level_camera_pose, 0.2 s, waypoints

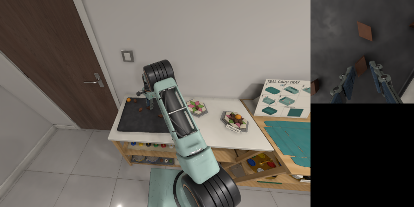R -49 675 605, 1 100 1, -61 0 79, 36. Base. Camera 714, 0 73 68, 100 0 0
R488669401501600501439500579036 B500500500

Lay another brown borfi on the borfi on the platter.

R488669401501600501439500579031
